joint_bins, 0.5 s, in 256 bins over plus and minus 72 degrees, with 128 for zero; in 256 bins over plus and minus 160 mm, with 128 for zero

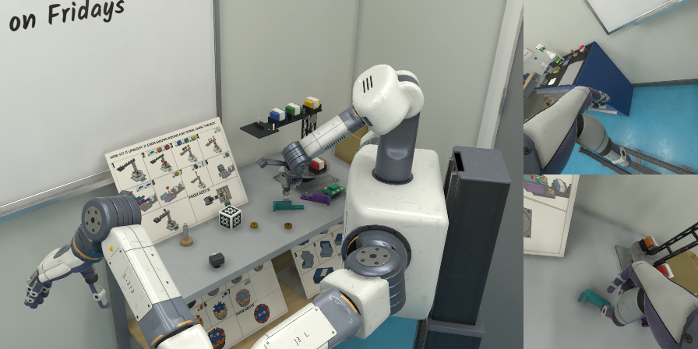R joints 39 101 -74 118 40 -66 116, 340 -585 53, 0 0 -100, 27 -96 0, 12, tips 15 28 124, 15 66 125, 7 44 74, -10 41 66, -21 39 60. L joints 80 55 -52 100 65 -91 36, 599 309 332, 0 0 -100, -100 0 0, 96, tips 15 12 123, 21 -106 124, 4 -106 125, -13 -107 122, -28 -104 102. Torso joints 629. Base. Camera 121 1047 1039, 16 -86 -48, -98 -19 1

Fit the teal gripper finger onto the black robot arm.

125 123 125 125 122 129 133 13 129 133 126 129 123 127 128 128 127 128 128 127 128 128 128 128 128 128 128 128 128 128 255 128 128 128 128 128 128 128 128 128 128 128 128 128 128 128 128 128 128 128
